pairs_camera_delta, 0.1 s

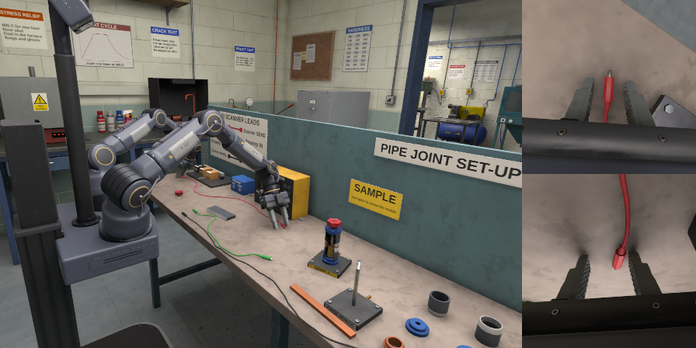R 77 196 1234, 25 96 -15, 83 -13 54, 44. L -470 5 1830, -49 76 42, 38 -25 89, 34. Base. Camera 1401, 3 -96 -28

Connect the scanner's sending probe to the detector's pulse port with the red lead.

R: position x=+0 y=+0 z=+0 grip=-40 | L: position x=+0 y=+0 z=+0 grip=-34 | base forward=+0 left=+0 turn_left=+0.0
